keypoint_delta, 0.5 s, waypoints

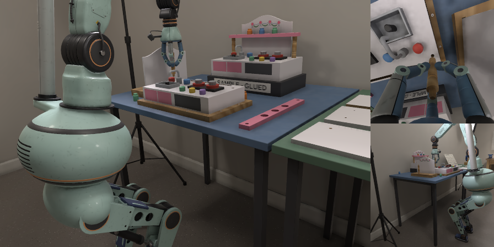R -63 150 1245, 0 100 0, 5 0 100, 11, tips 0 -13 146, 13 7 146, -12 6 146. Base. Camera 1060, -2 32 95, 100 7 0

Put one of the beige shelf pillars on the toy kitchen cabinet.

R500506500501501511499501489t500515492i479488487m521488486
